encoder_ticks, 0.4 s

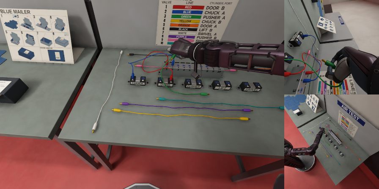R joints 109 47 -125 95 10 -8 52, 643 -145 198, 72 -2 -69, 35 88 33, 4, tips 15 27 91, 15 48 92, 6 38 53, -8 36 47, -18 35 43. Torso joints 677. Base. Head 0 50. Camera 126 -2 534, 64 0 -76, 0 -100 0
3289,2586,626,3131,2160,1953,2639,4,15,27,91,15,48,92,6,38,53,-8,36,47,-18,35,43,677,0,0,2048,2048,2616

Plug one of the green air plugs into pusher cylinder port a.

3288,2587,627,3128,2160,1957,2638,0,16,34,87,17,41,88,6,37,53,-9,36,47,-18,35,43,677,-15,14,1999,2049,2617
